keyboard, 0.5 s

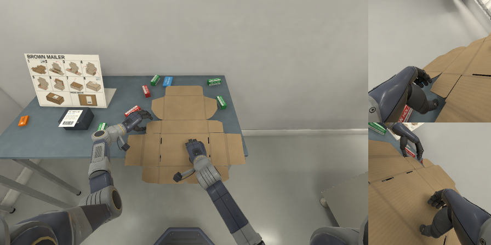R 35 671 365, -1 94 34, -27 -33 90, 59, tips 15 10 124, 21 83 125, 4 83 125, -12 84 122, -28 86 109. L -194 643 535, 44 74 51, -49 67 -56, 46, tips 15 -17 124, 21 -77 125, 4 -77 125, -12 -78 122, -27 -80 110. Base. Head 0 50. Camera 690, 0 77 64, 100 0 0

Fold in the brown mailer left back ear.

R> w3 k9 x1 thumb -1 0 1 L> d28 f4 w2 x1
